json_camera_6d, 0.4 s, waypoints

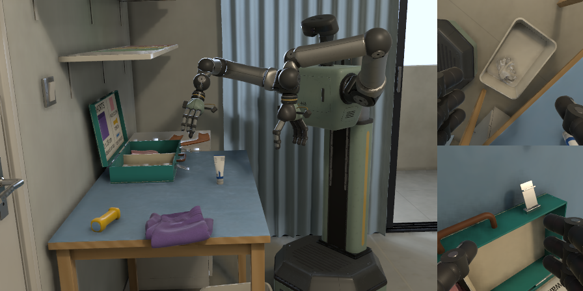R -124 -61 1971, -21 94 -26, -6 -28 -96, 65, tips 0 -42 145, 23 40 147, 0 41 146, -23 40 146. L 257 -11 1682, 2 97 23, -80 16 -57, 89, tips 0 54 145, 23 -53 147, 0 -52 147, -23 -53 147. Base. Camera 1352, -3 -97 -24
{"right": {"position": [-0.124, -0.061, 1.971], "rotation": [0.975, 0.186, -0.120, -0.065, -0.280, -0.958], "gripper": 0.065, "thumb": [0.000, -0.042, 0.145], "index": [0.023, 0.040, 0.147], "middle": [0.000, 0.041, 0.146], "ring": [-0.023, 0.040, 0.146]}, "left": {"position": [0.257, -0.011, 1.682], "rotation": [0.593, 0.175, -0.786, -0.805, 0.158, -0.573], "gripper": 0.089, "thumb": [0.000, 0.054, 0.145], "index": [0.023, -0.053, 0.147], "middle": [0.000, -0.052, 0.147], "ring": [-0.023, -0.053, 0.147]}, "base": [0.000, 0.000, 0.000]}

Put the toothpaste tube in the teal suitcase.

{"right": {"position": [-0.091, -0.052, 1.940], "rotation": [0.892, -0.065, -0.448, -0.427, -0.448, -0.786], "gripper": 0.065, "thumb": [0.000, -0.042, 0.145], "index": [0.023, 0.041, 0.147], "middle": [0.000, 0.042, 0.146], "ring": [-0.023, 0.041, 0.146]}, "left": {"position": [0.257, -0.011, 1.682], "rotation": [0.593, 0.176, -0.785, -0.805, 0.158, -0.573], "gripper": 0.089, "thumb": [0.000, 0.054, 0.145], "index": [0.023, -0.052, 0.146], "middle": [0.000, -0.053, 0.147], "ring": [-0.023, -0.052, 0.147]}, "base": [0.000, 0.000, 0.000]}
